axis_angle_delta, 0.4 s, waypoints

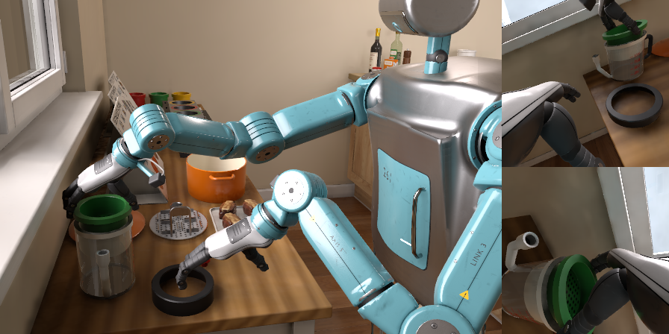R 731 -147 890, 2 -46 -89, 100 6 -1, 96, tips 15 -17 120, 21 108 122, 4 107 126. L 512 52 830, 3 -35 -94, -99 -10 1, 96, tips 15 28 114, 21 -121 114, 4 -121 116. Base. Camera 626 791 1269, -20 -93 -30, -98 21 2

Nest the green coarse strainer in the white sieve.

right position: 0.0 0.0 -2.2; rotation: 0.24 -0.85 0.47 0.1; thumb: -0.1 1.3 0.3; index: -0.1 -1.3 0.3; middle: 0.0 -1.5 0.2
left position: 0.0 0.0 0.1; thumb: 0.0 0.0 -0.1; index: 0.0 0.0 0.0; middle: 0.0 -0.1 -0.1
base: 0.0 -0.1 0.0
